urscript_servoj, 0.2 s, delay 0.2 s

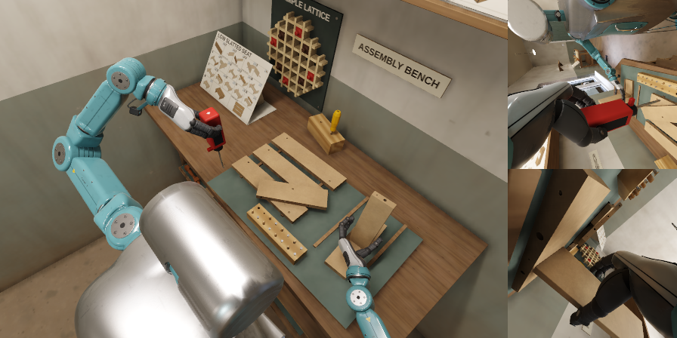R joints 44 43 -67 105 -62 -21 22, 583 -108 123, 100 -1 5, 1 100 0, 85, tips 15 -4 125, 24 96 125, 7 97 125. L joints 114 91 -57 117 138 -76 -82, 358 309 452, 76 -21 -61, 27 96 0, 36, tips 17 -21 124, 23 -72 126, 7 -72 125. Torso joints 312. Base. Camera 22 -173 959, 46 45 -77, 70 -72 0
servoj([0.7713, 0.7543, -1.1757, 1.8341, -1.0862, -0.3748, 0.3846]) # right
rq_move(29) # right
set_thumb([0.015, -0.004, 0.125]) # right
set_index([0.024, 0.096, 0.125]) # right
set_middle([0.007, 0.097, 0.125]) # right
servoj([1.9862, 1.5884, -0.9865, 2.0333, 2.4069, -1.3214, -1.4239]) # left
rq_move(161) # left
set_thumb([0.017, -0.021, 0.124]) # left
set_index([0.023, -0.072, 0.126]) # left
set_middle([0.007, -0.072, 0.125]) # left
set_torso([0.312])
set_base([0.000, 0.000, 0.0000])

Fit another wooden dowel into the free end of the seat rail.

servoj([0.7395, 0.8017, -1.1970, 1.9365, -1.0469, -0.4344, 0.3240]) # right
rq_move(30) # right
set_thumb([0.015, -0.003, 0.125]) # right
set_index([0.024, 0.097, 0.125]) # right
servoj([1.9878, 1.5872, -0.9847, 2.0329, 2.4070, -1.3230, -1.4215]) # left
rq_move(201) # left
set_thumb([0.020, -0.057, 0.111]) # left
set_index([0.021, -0.052, 0.120]) # left
set_middle([0.006, -0.053, 0.118]) # left
set_base([0.000, 0.000, -0.0002])
